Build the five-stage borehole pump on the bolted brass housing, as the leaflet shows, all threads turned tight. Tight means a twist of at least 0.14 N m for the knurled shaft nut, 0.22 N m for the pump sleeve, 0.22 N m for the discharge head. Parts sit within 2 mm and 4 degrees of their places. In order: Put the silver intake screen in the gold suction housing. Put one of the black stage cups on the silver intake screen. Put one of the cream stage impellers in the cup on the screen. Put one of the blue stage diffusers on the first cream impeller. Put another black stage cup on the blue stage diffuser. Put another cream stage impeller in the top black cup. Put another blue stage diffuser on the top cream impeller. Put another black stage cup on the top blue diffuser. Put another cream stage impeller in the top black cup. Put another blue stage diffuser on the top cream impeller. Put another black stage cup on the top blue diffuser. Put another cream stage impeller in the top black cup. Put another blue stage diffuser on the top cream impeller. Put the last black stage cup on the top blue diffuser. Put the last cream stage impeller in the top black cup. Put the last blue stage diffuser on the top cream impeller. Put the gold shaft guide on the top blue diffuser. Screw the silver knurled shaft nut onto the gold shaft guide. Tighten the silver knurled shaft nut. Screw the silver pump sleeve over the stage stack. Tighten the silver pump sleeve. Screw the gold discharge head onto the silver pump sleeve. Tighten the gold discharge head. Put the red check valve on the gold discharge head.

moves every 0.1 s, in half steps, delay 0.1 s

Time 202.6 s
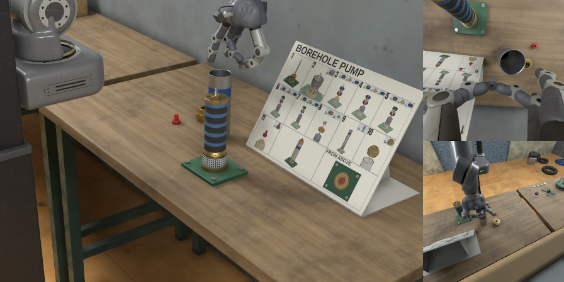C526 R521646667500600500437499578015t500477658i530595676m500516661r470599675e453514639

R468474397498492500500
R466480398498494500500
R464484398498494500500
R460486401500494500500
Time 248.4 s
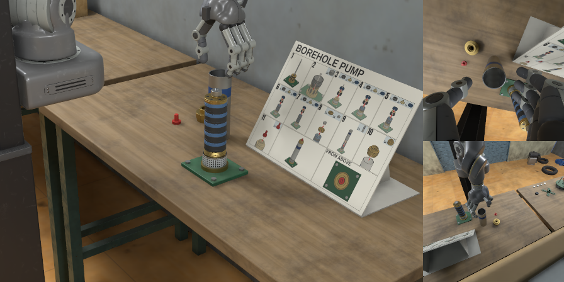C526 R506647671500600500575500434091t500442676i530556678m500556678r470556678e433513655

R498538502
R498536502
R500532500
R500522500
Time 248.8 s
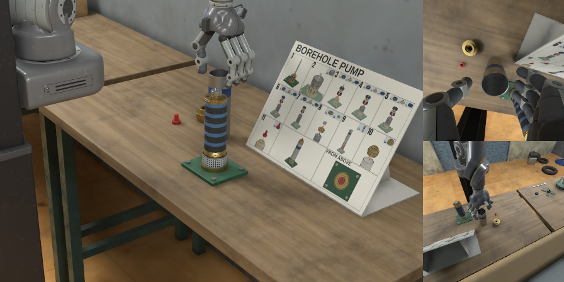C526 R506655672500600500575500434091t500442676i530556678m500556678r470556678e437517659

R500512498
R500506500
hold
hold
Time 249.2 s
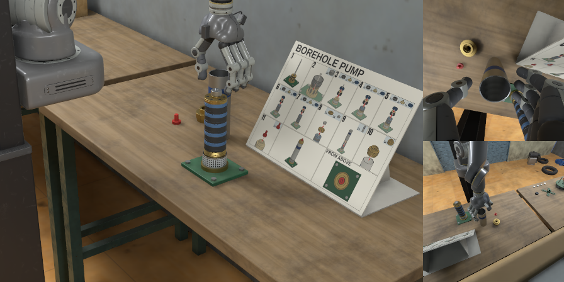C526 R506659671500600500575500434091t500442676i530556678m500556678r470556678e438518661

R500498500
hold
hold
Rt500504500i500496500m500496500r500496500
Rt500511500i500488500m500488500r500488500
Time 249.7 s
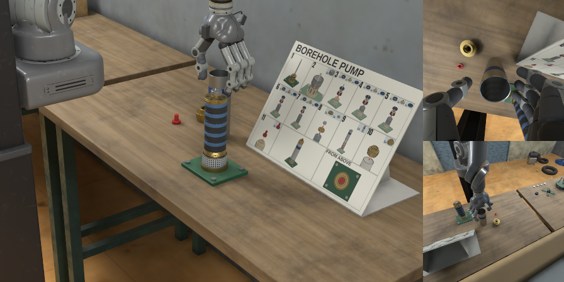C526 R506658672500600500575500434091t500442676i530556678m500556678r470556678e438518661

Rt500512500i500488500m500488500
Rt500511500i500488500m500488500r500488500
Rt500511500i500488500m500488500r500488500
Rt500512500i500488500m500488500r500488500
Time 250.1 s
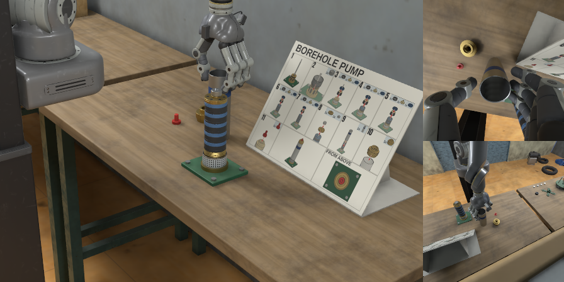C526 R506658672500600500575500434066t500453676i530543678m500543678r470543678e438518661

Rt500512500i500488500m500501500r500488500
Rt500504500i500488500m500504500r500488500
Rt500504499i500499500m500494499r500499500
Rt500510497i500498499m500485498r500498499
